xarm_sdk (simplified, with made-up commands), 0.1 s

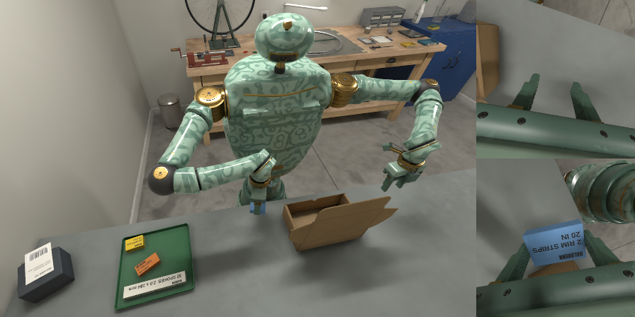R 299 -115 113, -1 -1 -100, -96 28 1, 82. L 341 386 142, 1 4 -100, -6 100 4, 51. Base. Camera 751 -244 824, -69 9 -72, 16 99 -3
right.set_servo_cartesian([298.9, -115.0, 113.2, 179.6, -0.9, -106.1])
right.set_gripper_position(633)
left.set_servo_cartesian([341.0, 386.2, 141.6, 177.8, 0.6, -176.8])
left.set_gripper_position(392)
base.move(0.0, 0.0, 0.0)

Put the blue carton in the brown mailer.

right.set_servo_cartesian([317.0, -48.0, 112.8, 179.6, -0.2, -102.1])
right.set_gripper_position(592)
left.set_servo_cartesian([340.8, 385.9, 141.6, 177.9, 0.7, -176.8])
base.move(0.0, -0.1, 0.0)
